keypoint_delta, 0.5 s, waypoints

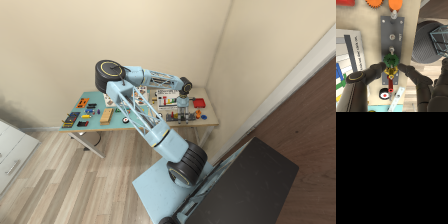R 115 748 629, 0 100 -5, 4 -5 -100, 29, tips 0 -27 176, 30 125 157, 0 25 178, -30 125 157. Base. Camera 1635, 0 77 64, 100 0 0

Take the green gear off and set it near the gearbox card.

R500514499499500504500500495t500499500i500499501m500501500r500500500 B500500500
